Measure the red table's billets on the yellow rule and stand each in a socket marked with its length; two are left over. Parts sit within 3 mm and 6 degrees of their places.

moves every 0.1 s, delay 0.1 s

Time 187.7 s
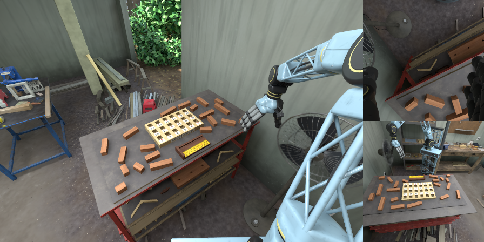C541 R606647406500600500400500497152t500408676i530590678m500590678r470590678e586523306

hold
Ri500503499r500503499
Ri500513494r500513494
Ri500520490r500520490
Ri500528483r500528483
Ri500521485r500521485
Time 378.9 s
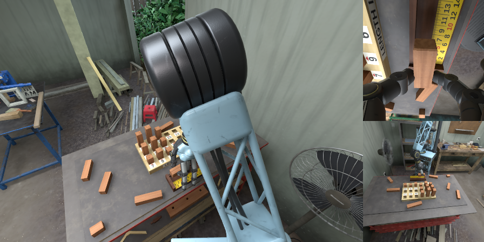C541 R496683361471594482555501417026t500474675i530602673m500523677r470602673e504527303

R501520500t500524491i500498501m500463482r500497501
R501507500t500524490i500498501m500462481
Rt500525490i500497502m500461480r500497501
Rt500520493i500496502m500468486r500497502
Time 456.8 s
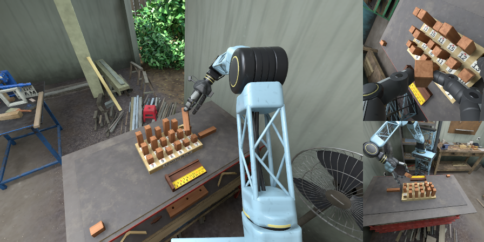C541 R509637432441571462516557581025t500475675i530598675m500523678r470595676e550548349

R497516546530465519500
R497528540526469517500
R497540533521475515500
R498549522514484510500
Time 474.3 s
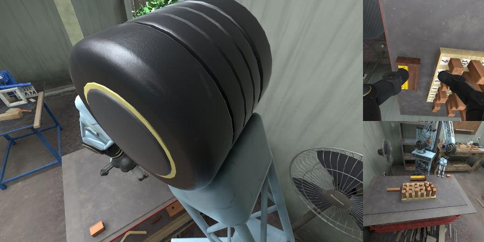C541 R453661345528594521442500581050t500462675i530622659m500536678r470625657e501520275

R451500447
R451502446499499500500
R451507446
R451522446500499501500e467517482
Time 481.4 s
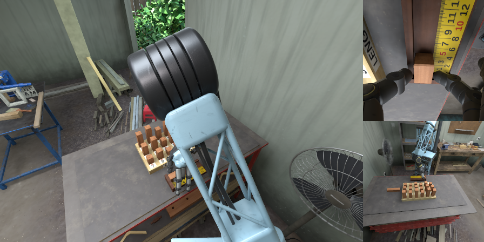C541 R491693360471594481553499415036t500469675i530603673m500528677r470601674e499532308

R502503500t500504500m500496500
R502502500501501501500t500505500m500495500
Rt500502500m500496500
R500500500t500511496i500498502m500483494r500498502
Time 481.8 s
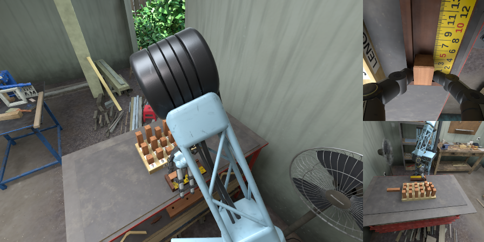C541 R491693360470594482552500415030t500472676i530624657m500525678r470624658e499532309

Rt500522491i500493506m500467485r500493506
Rt500529487m500459478
R500498500t500527488i500492506m500460479r500492506
R501492500t500527489i500492506m500459479r500492506
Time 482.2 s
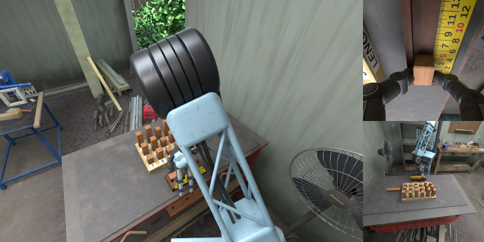C541 R491694360470594482552500415025t500474675i530618662m500523678r470618663e499532309

R502484500500499500500t500527489i500492506m500458478r500492506
R501474499501497500500t500528488i500492505m500457477r500492505
R496471497502493500500i500492505r500492505
R482479487508480500500i500492505r500492505
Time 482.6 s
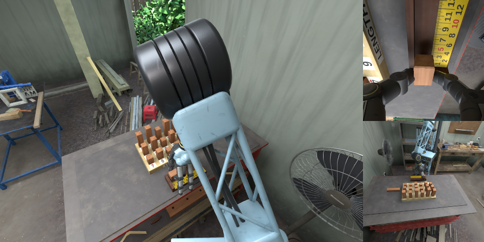C541 R491686360470594482555501416025t500475675i530608669m500523678r470608670e502529305

R468491476514466499500i500492505m500458478r500492505e502486466
R457499467517454497500i500492504r500494503e497488462
R451500463518447496500e496490462
R450500463517443495500e493493464
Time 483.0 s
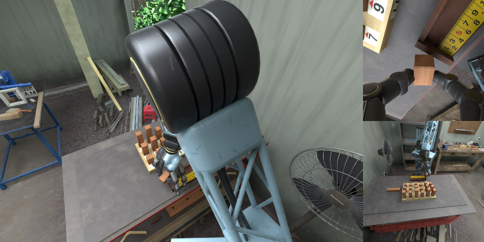C541 R478682350481597488589512456025t500475675i530599675m500523678r470599675e504522292

R449499462515443494500t500527489i500497501r500497501e489496465
R449500461512443492500e483501467
R449500462510442491500e480504468
R450500462508443490500e476507471
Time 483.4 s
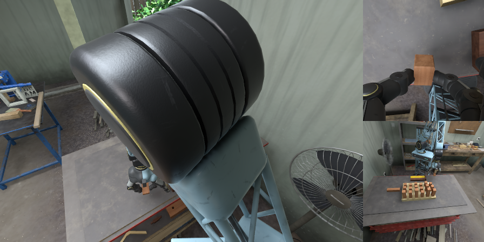C541 R457682334496600498592504538025t500475675i530595676m500523678r470596676e500521277

R449499462506443488500
R449500462504443486500
R450501462501443485500
R450500463499444484500
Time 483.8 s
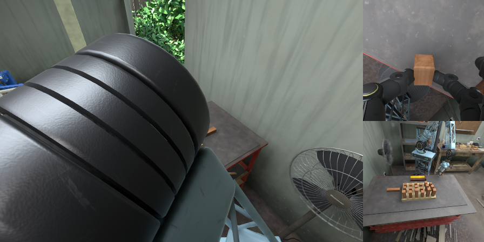C541 R437682319512599509533487594025t500475675i530595676m500523678r470596676e489525266

R451500463497445482500
R455505466495450482500
R461512471495458484500
R475524482496473490500
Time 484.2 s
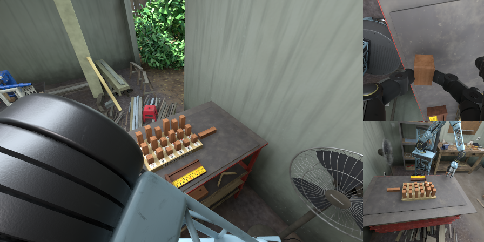C541 R418683304526595519457494590025t500475675i530595676m500523678r470596676e477533260

R488533490498487495500
R498531498499496498500
R500520500
R501508500
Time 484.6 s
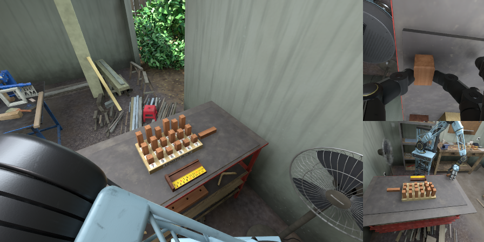C541 R413695300530593522440500580025t500475675i530595676m500523678r470596676e466543260

R501502500
hold
hold
R500501500t500520493m500467485r500499500
R500502500t500507498m500488496
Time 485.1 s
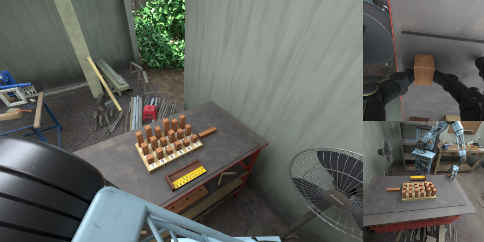C541 R413696300529593521441500581025t500475675i530595676m500523678r470596676e464544260

Rt500499500m500500501r500501500
Rm500501500r500501500
hold
R501499500t500500499m500500499
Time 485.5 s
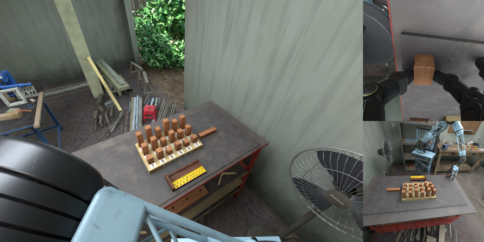C541 R413697300529593521441500581029t500472675i530595676m500525679r470596676e464544260

R501494500t500497499m500502499
R500484500t500492500i500510495m500507499r500509495
R500463500t500488501i500519489m500511500r500517490
R500445499t500492501i500520488m500508500r500517490e529474495
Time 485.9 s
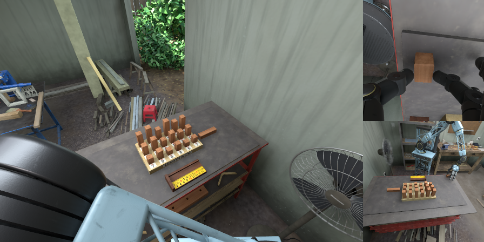C541 R413694300529593521441500581035t500470675i530597675m500528677r470598675e465542260

R498439498t500496501i500518488r500516489e531474495
R496447496i500511492r500512491e526480496
R495468497i500508494r500510492e514490498
R496488497e503498498
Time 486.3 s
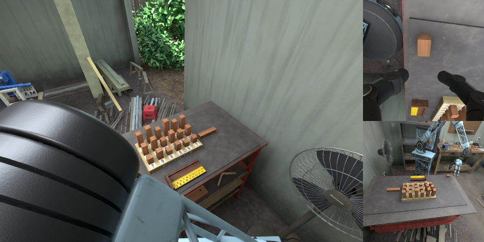C541 R412672299528593521441499580050t500462676i530620661m500535678r470618662e477532259

hold
R499503500i500501499
Rr500501499
hold
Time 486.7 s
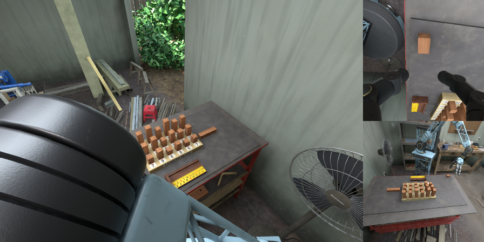C541 R411669299529593521441500581050t500462676i530624658m500535678r470624658e478532258

hold
hold
R500500500
hold
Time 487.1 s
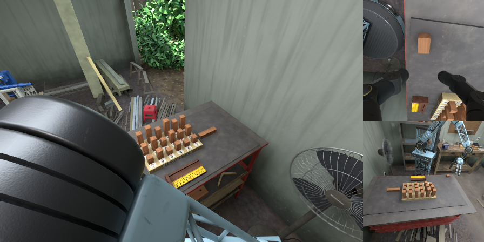C541 R411669299529593521441500581050t500462676i530625657m500535678r470625657e478532258

R500500499
R500500499
hold
hold
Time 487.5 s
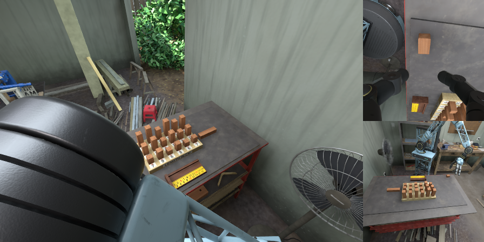C541 R411669299529593521441500581050t500462676i530625657m500535678r470625657e478532258

hold
hold
hold
hold
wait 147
done
